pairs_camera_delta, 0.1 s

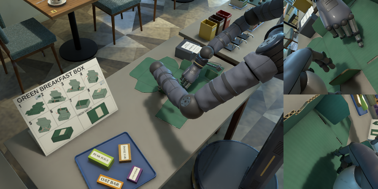R 258 -46 1513, -22 55 81, -57 60 -56, 74, tips 15 -14 122, 15 108 123, 6 44 75, -9 40 66, -21 39 60. L 115 -53 1424, -15 61 78, -57 59 -57, 49, tips 15 -15 125, 24 -78 126, 6 -80 126, -10 -40 66, -21 -39 60. Base. Camera 1071, 0 -69 -72

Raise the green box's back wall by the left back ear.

R: position x=+4 y=+13 z=+14 rotation rx=-1.0 ry=+0.2 rz=-0.5 grip=-16 thumb thumb_x=+9 thumb_y=+19 thumb_z=+4 index index_x=+3 index_y=+2 index_z=-1 middle middle_x=+0 middle_y=+0 middle_z=+0 ring ring_x=+0 ring_y=+0 ring_z=+0 little little_x=+0 little_y=+0 little_z=+0 | L: position x=-2 y=+3 z=+5 rotation rx=-0.1 ry=+0.1 rz=-0.1 grip=-8 thumb thumb_x=+0 thumb_y=-4 thumb_z=+0 index index_x=+0 index_y=+6 index_z=+0 middle middle_x=+0 middle_y=+5 middle_z=+0 ring ring_x=+0 ring_y=+0 ring_z=+0 little little_x=+1 little_y=+0 little_z=+0 | base forward=+0 left=+0 turn_left=+0.0
